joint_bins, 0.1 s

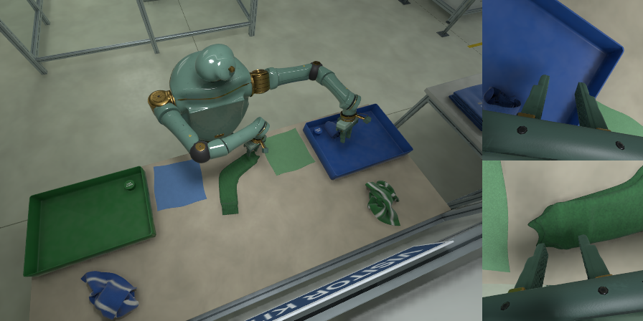R joints 102 -14 -93 92 127 -114 123, 351 127 80, 2 -10 -100, 35 -93 10, 42. L joints 135 94 -110 99 108 -95 53, 478 585 174, 40 13 -91, 33 -94 1, 36. Torso joints 230. Base. Camera 857 -163 1094, -42 19 -89, 34 94 4

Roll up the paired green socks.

125 123 124 122 125 129 127 98 128 128 128 128 128 128 128 84 128 128 128 128
